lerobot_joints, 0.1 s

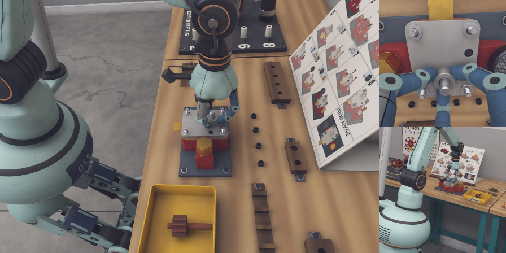R joints 0 10 110 1 51 -65, 408 5 895, -4 1 -100, 42 91 0, 19, tips 0 -16 146, 17 9 146, -15 9 146. Torso joints 163. Base. Camera 467 -460 1359, -16 67 -72, 98 17 -7
{"j1.pos": -0.2, "j2.pos": 10.0, "j3.pos": 109.8, "j4.pos": 1.0, "j5.pos": 51.5, "j6.pos": -65.4, "grip.pos": 13, "thumb_x.pos": 0.0, "thumb_y.pos": -15.9, "thumb_z.pos": 145.7, "index_x.pos": 16.8, "index_y.pos": 9.4, "index_z.pos": 146.3, "middle_x.pos": -14.7, "middle_y.pos": 8.8, "middle_z.pos": 145.6, "t1.pos": 162.5, "forward.pos": 0.0, "left.pos": 0.0, "turn_left.pos": 0.0}

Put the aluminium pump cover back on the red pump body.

{"j1.pos": -0.2, "j2.pos": 9.9, "j3.pos": 109.7, "j4.pos": 1.0, "j5.pos": 51.9, "j6.pos": -65.3, "grip.pos": 3, "thumb_x.pos": 0.0, "thumb_y.pos": 7.2, "thumb_z.pos": 132.2, "index_x.pos": -15.0, "index_y.pos": -7.1, "index_z.pos": 123.4, "middle_x.pos": 14.8, "middle_y.pos": -6.8, "middle_z.pos": 124.7, "t1.pos": 162.4, "forward.pos": -0.1, "left.pos": 0.2, "turn_left.pos": 0.0}
